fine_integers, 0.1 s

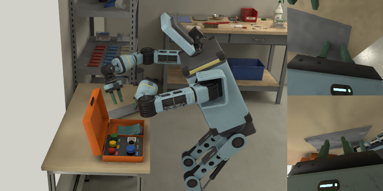R 569 -48 47, -34 32 -88, -71 -71 1, 38. L 444 -45 19, 32 -34 -89, -73 -68 0, 36. Base. Camera 379 2057 1052, 1 -91 -41, -100 -3 3
56938,-4837,4708,-26734,11098,6702,3832,44408,-4489,1895,26406,-11525,6471,3643,0,0,0

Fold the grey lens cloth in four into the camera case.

56635,-4740,4308,-26667,11217,6686,3832,44606,-3988,3094,26384,-11545,6494,3643,10,15,0
